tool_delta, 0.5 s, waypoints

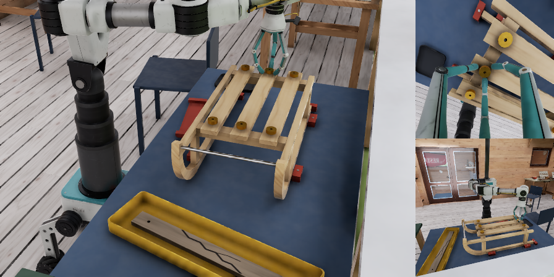R 217 720 1554, 0 100 0, -31 0 -95, 37, tips 0 -25 199, 22 12 199, -22 13 200. Base. Camera 907, 0 54 84, 100 -1 0

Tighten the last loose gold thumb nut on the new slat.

R500500500500500364501t500500500i499499500m500500500 B500500500
